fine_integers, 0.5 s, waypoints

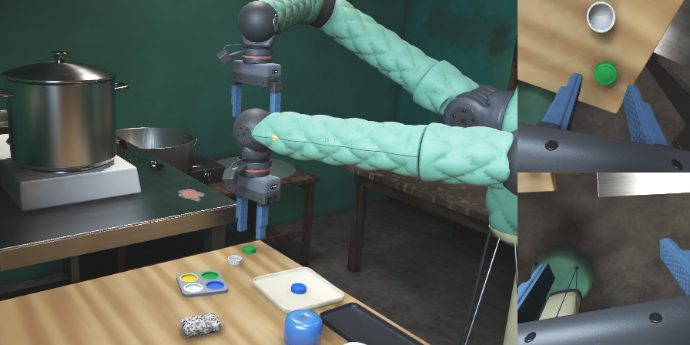R 620 -522 253, 0 0 -100, 0 -100 0, 110. L 749 -390 51, 0 0 -100, 0 -100 0, 44. Camera 1543 400 507, -69 -67 -29, -71 71 4
61997,-52192,25271,-31404,10,23,11000,74909,-38957,5103,31394,10,24,4436

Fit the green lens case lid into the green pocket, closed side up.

62030,-52144,25258,-31411,6,8,11000,74911,-39084,1693,31367,15,67,4436
